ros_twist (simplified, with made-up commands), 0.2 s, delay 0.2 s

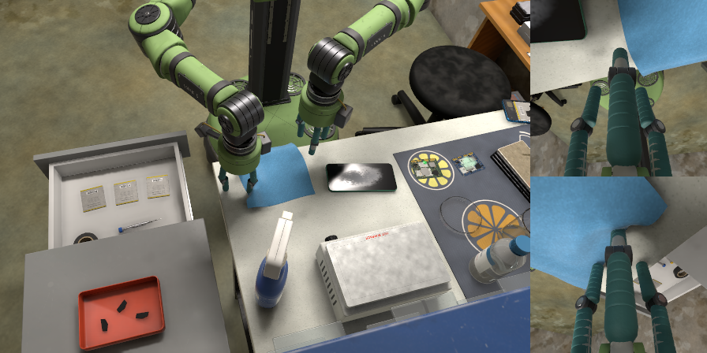R 571 -274 273, 0 -2 -100, 95 -31 1, 46. L 524 -95 317, 1 1 -100, 20 -98 -1, 47. Camera 1010 -369 1051, -48 17 -86, 25 97 5

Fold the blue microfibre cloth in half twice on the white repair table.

right_twist: {linear: {x: 0.000, y: 0.000, z: 0.000}, angular: {x: 0.00, y: 0.00, z: 0.00}}
right_gripper: {position: 0.046}
left_twist: {linear: {x: 0.053, y: -0.021, z: -0.070}, angular: {x: 0.01, y: -0.06, z: -0.24}}
left_gripper: {position: 0.047}
